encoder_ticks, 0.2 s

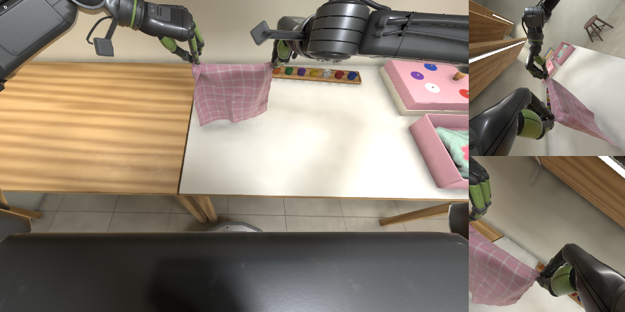R joints 102 44 -96 121 44 -72 85, 524 -107 265, 31 9 -95, 95 4 32, 0, tips 14 36 125, 20 49 125, 5 51 126, -13 47 122, -28 49 109. L joints 86 48 -75 94 116 -54 -55, 528 100 266, 29 -26 -92, 0 96 -27, 0, tips 14 -39 124, 22 -51 126, 4 -45 123, -13 -47 122, -28 -49 109. Torso joints 398. Base. Head 0 62. Camera 88 0 568, 47 0 -88, 0 -100 0
3208,2547,960,3430,2550,1224,3020,0,14,36,125,20,49,125,5,51,126,-13,47,122,-28,49,109,3022,2593,1195,3115,3371,1434,1422,0,14,-39,124,22,-51,126,4,-45,123,-13,-47,122,-28,-49,109,398,0,0,2048,2047,2752

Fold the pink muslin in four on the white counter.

3205,2553,963,3455,2569,1207,3027,0,17,57,117,20,40,121,5,45,123,-13,48,122,-28,49,109,3014,2609,1192,3147,3371,1436,1447,0,17,-57,118,20,-39,122,4,-44,123,-13,-47,122,-28,-50,109,398,0,0,2048,2047,2752
